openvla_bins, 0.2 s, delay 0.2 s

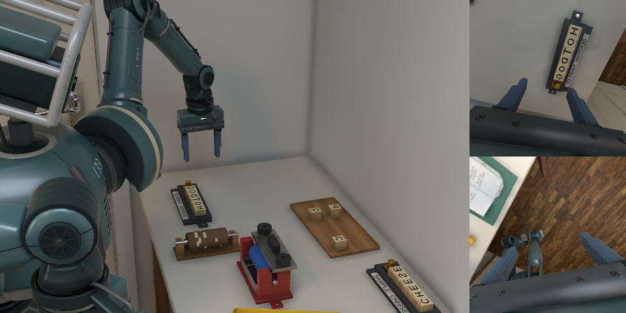R -149 245 658, 0 91 42, -43 38 -82, 110. L -84 -7 1681, 2 91 42, -96 14 -25, 70. Base. Camera 830, 0 -91 -42

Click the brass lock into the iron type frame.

128 128 128 128 128 128 255 136 130 120 123 130 128 185 128 128 128
